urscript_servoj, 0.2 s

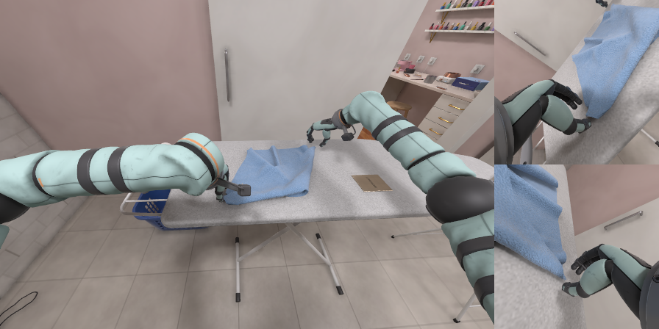R joints 88 53 -43 49 105 -75 -20, 758 -309 914, 20 -14 -97, 70 71 4, 27, tips 13 19 105, 18 59 105, 3 59 105. L joints 100 49 -65 118 94 -110 119, 522 36 918, 2 0 -100, -99 11 -2, 30, tips 13 -18 104, 18 -61 105, 4 -61 105. Torso joints 134. Camera 236 -6 1248, 77 -6 -64, -6 -100 2
servoj([1.5311, 0.9278, -0.7434, 0.8509, 1.8321, -1.3164, -0.3413]) # right
rq_move(168) # right
set_thumb([0.013, 0.019, 0.105]) # right
set_index([0.018, 0.059, 0.105]) # right
set_middle([0.003, 0.059, 0.105]) # right
servoj([1.7440, 0.8502, -1.1399, 2.0618, 1.6356, -1.9278, 2.0742]) # left
rq_move(159) # left
set_thumb([0.013, -0.018, 0.104]) # left
set_index([0.018, -0.061, 0.105]) # left
set_middle([0.004, -0.061, 0.105]) # left
set_torso([0.134])

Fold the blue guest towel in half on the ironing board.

servoj([1.5318, 0.9181, -0.7481, 0.8452, 1.8285, -1.3179, -0.3323]) # right
servoj([1.8077, 0.8127, -1.2139, 2.0426, 1.6891, -2.0058, 2.2771]) # left
rq_move(141) # left
set_thumb([0.013, -0.015, 0.104]) # left
set_index([0.018, -0.063, 0.105]) # left
set_middle([0.004, -0.063, 0.105]) # left
